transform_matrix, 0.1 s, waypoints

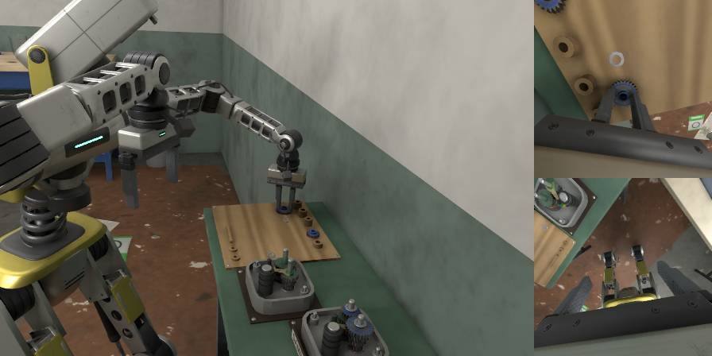R 289 -37 288, 0 0 -100, 0 -100 0, 110. L 371 504 24, 0 0 -100, -100 -8 0, 28. Base. Camera 719 -609 621, -32 86 -40, 93 37 5
right matrix: 1.000 0.000 0.000 0.289 0.000 -1.000 0.001 -0.037 0.000 -0.001 -1.000 0.288; gripper: 0.110
left matrix: 0.083 -0.997 0.000 0.371 -0.997 -0.083 -0.003 0.504 0.003 0.000 -1.000 0.024; gripper: 0.028
base: 0.000 0.000 0.000

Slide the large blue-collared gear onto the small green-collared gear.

right matrix: 1.000 -0.001 0.000 0.290 -0.001 -1.000 0.001 -0.037 0.000 -0.001 -1.000 0.288
left matrix: 0.085 -0.996 -0.005 0.371 -0.996 -0.085 -0.001 0.504 0.001 0.005 -1.000 0.022
base: 0.001 0.000 0.000
